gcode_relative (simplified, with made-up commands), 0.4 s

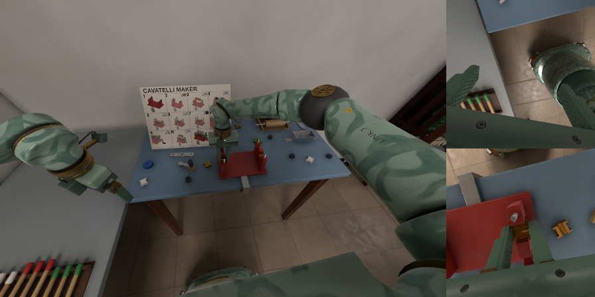R 530 -92 90, -20 2 -98, 6 100 0, 24. L 392 260 193, 1 -1 -100, -50 -87 1, 110. Base. Camera 146 -15 586, 66 -13 -74, -19 -98 0

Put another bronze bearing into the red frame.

T1 G91 G1 X-0.2 Y0.2 Z2.1 A0.0 B0.1 C0.0 S38.5
